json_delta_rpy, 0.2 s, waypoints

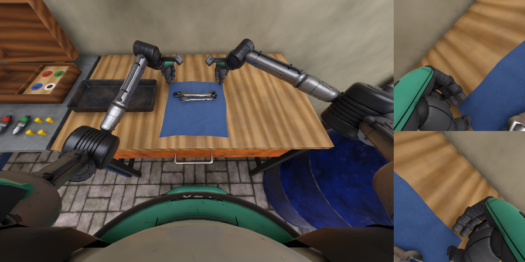R 653 -111 837, 1 0 -100, 98 20 1, 22, tips 15 28 124, 21 65 126, 4 65 125, -13 66 121, -27 68 109. L 650 127 839, -1 0 -100, -98 19 1, 22, tips 15 -28 124, 21 -65 126, 4 -65 125, -12 -66 122, -27 -68 109. Base. Head 0 54. Camera 122 0 1284, 48 0 -88, 0 -100 0

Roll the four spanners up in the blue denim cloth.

{"right": {"position": {"x": 5.7, "y": 3.3, "z": -5.4}, "rotation": {"roll": 0.0, "pitch": 0.0, "yaw": 0.5}, "thumb": {"thumb_x": 0.0, "thumb_y": -0.3, "thumb_z": 0.1}, "index": {"index_x": 0.0, "index_y": 0.3, "index_z": -0.1}, "middle": {"middle_x": 0.0, "middle_y": -0.6, "middle_z": -0.3}, "ring": {"ring_x": 0.0, "ring_y": 0.3, "ring_z": 0.0}, "little": {"little_x": 0.1, "little_y": -0.1, "little_z": 0.0}}, "left": {"position": {"x": 6.8, "y": -13.3, "z": -8.3}, "rotation": {"roll": -0.3, "pitch": 0.0, "yaw": -0.4}, "thumb": {"thumb_x": 0.1, "thumb_y": 0.3, "thumb_z": 0.1}, "index": {"index_x": 0.0, "index_y": -0.2, "index_z": 0.0}, "middle": {"middle_x": 0.0, "middle_y": -0.2, "middle_z": 0.1}, "ring": {"ring_x": 0.0, "ring_y": 0.1, "ring_z": 0.0}, "little": {"little_x": 0.4, "little_y": 0.0, "little_z": 0.0}}, "base": {"forward": 0.1, "left": -0.2, "turn_left": 0.0}}
